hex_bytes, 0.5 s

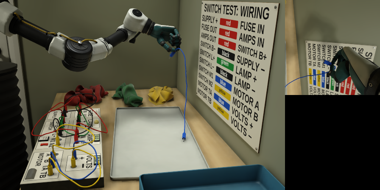R 145 215 1235, 55 64 -54, 74 -9 66, 0, tips 17 37 107, 19 51 108, 7 43 69, -10 41 61, -22 40 56. Base. Camera 503, 0 31 95, 100 0 0

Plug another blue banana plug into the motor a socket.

7F67FB812800802800FFF80080080080080080080080080080080080080080080051F700786
